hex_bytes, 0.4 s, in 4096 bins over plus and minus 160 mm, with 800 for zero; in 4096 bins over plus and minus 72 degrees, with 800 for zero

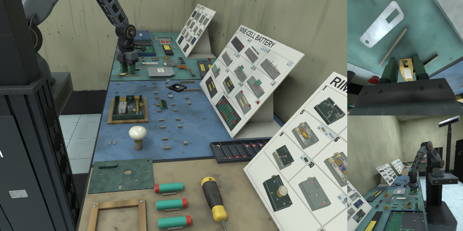R -208 410 1101, 0 100 0, 84 0 -54, 37. Base. Camera 1225, 2 51 86, 100 -4 0

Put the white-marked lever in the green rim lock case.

8027E77FF8008008009B4800800800
